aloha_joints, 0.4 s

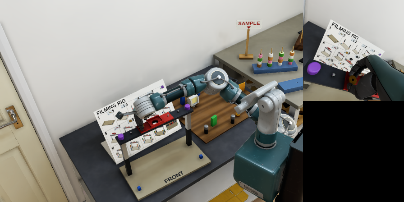R joints 124 -11 -103 64 92 -97 101, 559 171 1050, 1 0 -100, 84 -54 1, 17, tips 15 31 124, 23 62 125, 6 65 126, -10 42 57, -22 41 51. Torso joints 558. Base. Camera -287 852 2085, 57 -52 -64, -73 -67 -11
[2.166, -0.191, -1.799, 1.115, 1.599, -1.692, 1.770, 0.18, 0.015, 0.031, 0.124, 0.023, 0.062, 0.125, 0.006, 0.065, 0.126, -0.010, 0.042, 0.057, -0.022, 0.041, 0.051, 0.558, 0.000, 0.000, 0.000]

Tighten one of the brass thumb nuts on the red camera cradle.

[2.098, -0.262, -1.733, 0.978, 1.540, -1.860, 1.876, 0.02, 0.016, 0.040, 0.122, 0.023, 0.059, 0.124, 0.006, 0.056, 0.122, -0.010, 0.042, 0.056, -0.022, 0.042, 0.051, 0.559, 0.000, 0.000, 0.000]
